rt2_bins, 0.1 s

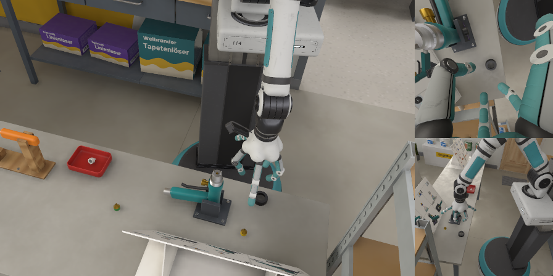R 523 11 962, 0 0 -100, -11 99 0, 61, tips 0 -39 147, 112 -36 129, 23 31 147, -23 31 147, -112 -37 129. Base. Camera 1163 -165 1779, -68 3 -73, -1 100 6

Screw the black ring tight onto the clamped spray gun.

0 126 134 118 128 128 144 156 128 128 128 128 128 128 128 128 128 128 128 128 128 128 128 128 128 128
